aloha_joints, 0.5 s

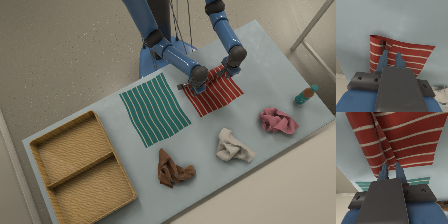R joints -15 18 88 1 -111 -75, 511 -96 57, -8 0 -100, 100 0 -8, 24. L joints -14 18 89 2 -111 105, 510 102 57, -8 0 -100, 100 0 -8, 24. Torso joints 694. Base. Camera 934 -429 1318, -29 11 -95, 48 88 -4
[-0.247, 0.314, 1.548, 0.026, -1.942, 1.829, 0.25, -0.260, 0.321, 1.539, 0.022, -1.939, -1.307, 0.25, 0.694, 0.000, 0.000, 0.000]

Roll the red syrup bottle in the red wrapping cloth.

[-0.219, 0.273, 1.688, -0.004, -1.933, 1.791, 0.25, -0.251, 0.283, 1.673, -0.013, -1.927, -1.328, 0.25, 0.694, 0.000, 0.000, -0.001]
